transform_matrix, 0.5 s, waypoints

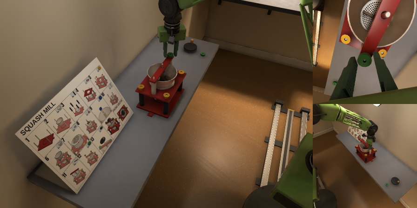R 810 85 196, 0 0 -100, 61 79 0, 35. Base. Camera 247 839 855, 45 -53 -72, -76 -66 1
matrix: -0.792 0.610 0.000 0.810 0.610 0.792 0.001 0.085 0.001 0.001 -1.000 0.196; gripper: 0.035
base: 0.000 0.000 0.000

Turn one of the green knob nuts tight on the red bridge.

matrix: -0.884 0.468 0.000 0.810 0.468 0.884 0.001 0.085 0.001 0.001 -1.000 0.196; gripper: 0.000
